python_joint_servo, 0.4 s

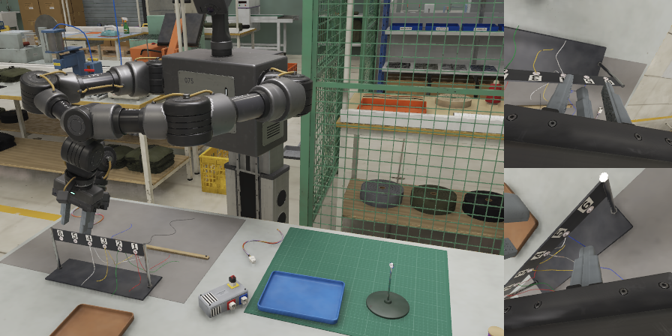R joints 94 20 -111 116 -65 -32 16, 531 -113 903, 45 11 -89, -20 -95 -22, 0. L joints 93 -1 -94 70 -70 4 0, 581 -74 972, 9 -30 -95, 27 -91 31, 44. Torso joints 746. Base. Camera 1154 894 1537, -75 -54 -38, -58 82 -3
right.servo_j([1.634, 0.356, -1.932, 2.018, -1.138, -0.565, 0.285])
right.gripper.move(0.000)
left.servo_j([1.627, -0.026, -1.632, 1.226, -1.215, 0.078, -0.005])
left.gripper.move(0.044)
torso.move(0.746)
base.move(0.000, 0.000, 0.000)

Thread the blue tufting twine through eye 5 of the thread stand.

right.servo_j([1.634, 0.355, -1.929, 2.005, -1.134, -0.558, 0.273])
